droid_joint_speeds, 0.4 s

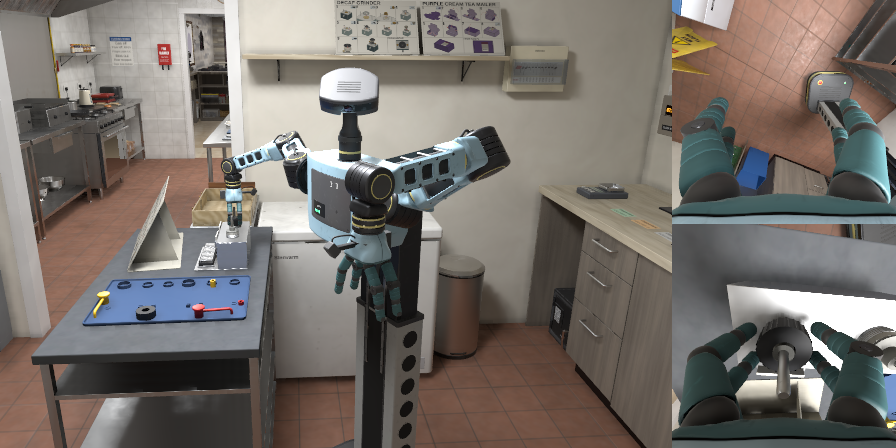R joints 74 120 -105 64 111 -69 -128, 78 -751 143, 0 0 -100, 38 92 0, 55, tips 18 -36 131, 19 35 131, -19 36 131, -19 -36 131. L joints 20 129 -21 106 -54 84 -90, 344 478 368, 0 0 -100, 0 -100 0, 112, tips 19 66 131, 19 -66 131, -19 -66 131, -19 66 131. Torso joints 833. Base. Camera 916 1228 820, -53 -79 -31, -83 55 1

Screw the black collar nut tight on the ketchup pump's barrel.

[-0.07, 0.00, 0.01, 0.01, 0.06, 0.03, 0.73, 0.78, 0.000, 0.034, 0.000, 0.000, -0.034, -0.001, 0.000, -0.033, -0.001, 0.000, 0.034, -0.001, 0.00, 0.00, 0.00, 0.00, 0.00, 0.00, 0.00, 0.00, 0.000, 0.000, 0.000, 0.000, 0.000, 0.000, 0.000, 0.000, 0.000, 0.000, 0.000, 0.000, 0.000, 0.000, 0.000, 0.000]
